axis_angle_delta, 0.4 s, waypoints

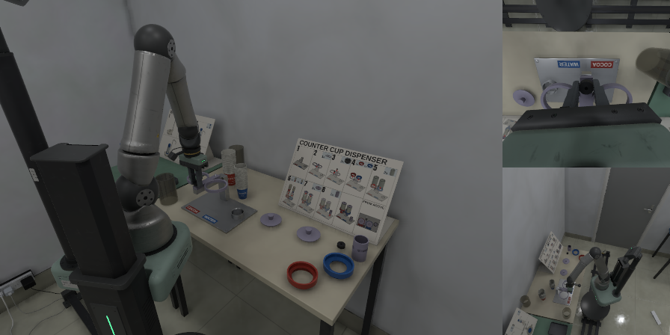R 377 -25 157, -1 0 -100, 42 91 -1, 26. Base. Camera -568 -453 700, 88 19 -44, 19 -98 -5

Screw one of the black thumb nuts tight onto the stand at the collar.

position: 0.0 0.0 -0.1; rotation: -0.01 -0.02 -1.00 17.8; gripper: 0.0
base: 0.0 0.0 0.0
